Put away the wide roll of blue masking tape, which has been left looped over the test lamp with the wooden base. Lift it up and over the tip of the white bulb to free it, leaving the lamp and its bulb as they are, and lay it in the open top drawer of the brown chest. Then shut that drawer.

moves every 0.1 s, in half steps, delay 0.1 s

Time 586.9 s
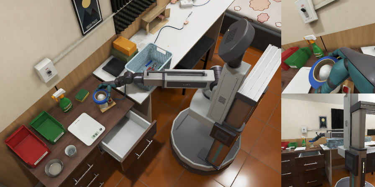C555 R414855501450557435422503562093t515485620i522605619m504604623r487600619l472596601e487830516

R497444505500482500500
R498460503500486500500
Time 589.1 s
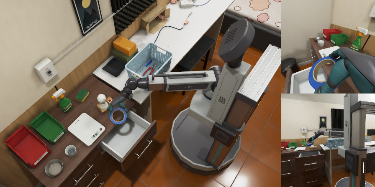C555 R446866459505585448401496484093t515484620i521604619m504603623r488600619l472596601e496830494

R540558445517474499500
R535548454513478499500
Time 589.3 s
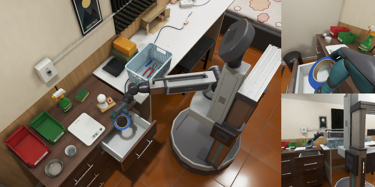C555 R451873453510589455404497473093t516484620i521604619m504603623r488599619l472596601e497833489

R525534469508484498500
R516520482506490499500
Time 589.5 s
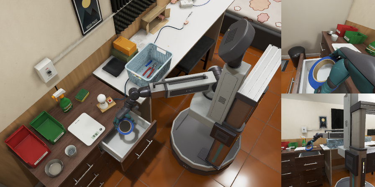C555 R455878448514590460406499466093t516484620i521604619m504603623r488599619l472596601e498836485

R506508494503494499500
hold
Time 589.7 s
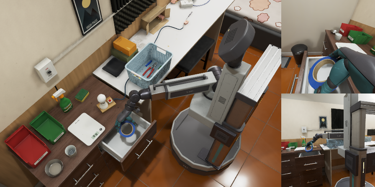C555 R456880446515591462407500463093t516484620i521604619m504603623r488599619l472596601e498836484

R499498502
hold
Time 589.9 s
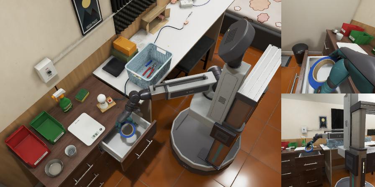C555 R456880446516591462407500462093t516484620i521604619m504603623r488599619l472596601e498836484

hold
Rt497514501
R498504503
R498512503
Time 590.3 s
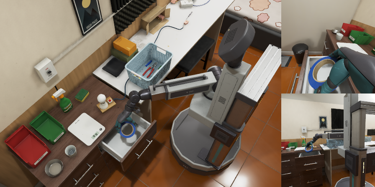C555 R456880446516591462407500462093t516484620i521604619m504603623r488599619l472596601e498836484

R498526503
R497544505
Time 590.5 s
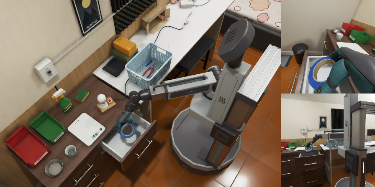C555 R456883446516591462407500462093t516484620i521604619m504603623r488599619l472596601e497839484

R496560507
R497570505
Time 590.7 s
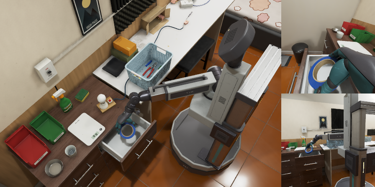C555 R456888446516591462407500462093t516484620i521604619m504603623r488599619l472596601e497844484

R498576503
R499576504t496514502i499484504r501495501
